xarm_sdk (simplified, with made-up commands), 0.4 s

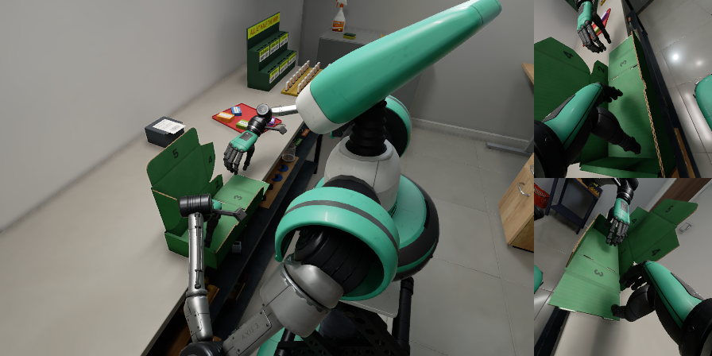R 444 -244 910, 9 32 -94, 20 92 33, 45, tips 15 17 125, 21 77 126, 4 76 125, -12 78 122, -28 80 109. L 393 39 898, 9 4 -100, -29 96 2, 96, tips 15 12 123, 21 -106 124, 4 -106 125, -13 -107 122, -28 -104 102. Base. Camera 27 545 1594, 28 -72 -63, -92 -39 3
right.set_servo_cartesian([443.9, -243.8, 909.5, 160.7, 1.3, 167.6])
right.set_gripper_position(398)
right.move_thumb(15.4, 16.5, 124.7)
right.move_index(21.1, 76.5, 125.6)
right.move_middle(4.0, 76.5, 125.2)
right.move_ring(-12.2, 77.9, 121.9)
right.move_little(-27.7, 79.6, 109.4)
left.set_servo_cartesian([393.4, 39.2, 897.6, 179.1, 5.6, -163.2])
left.set_gripper_position(850)
left.move_thumb(14.8, 12.3, 122.9)
left.move_index(20.9, -105.7, 124.2)
left.move_middle(3.8, -106.2, 124.8)
left.move_ring(-12.8, -106.9, 121.7)
left.move_little(-27.8, -104.4, 102.2)
base.move(0.0, 0.0, 0.0)

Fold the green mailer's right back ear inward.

right.set_servo_cartesian([443.3, -244.7, 910.0, 160.6, 1.2, 167.6])
right.move_thumb(15.3, 16.8, 124.7)
right.move_index(21.1, 76.4, 125.6)
right.move_middle(4.0, 76.4, 125.2)
right.move_ring(-12.2, 77.7, 121.9)
right.move_little(-27.7, 79.4, 109.4)
left.set_servo_cartesian([394.3, 39.0, 895.7, 179.4, 5.9, -163.2])
left.move_thumb(14.8, 12.5, 123.2)
left.move_index(20.8, -105.8, 124.4)
left.move_little(-27.9, -103.9, 102.7)
base.move(-0.1, 0.1, 0.0)
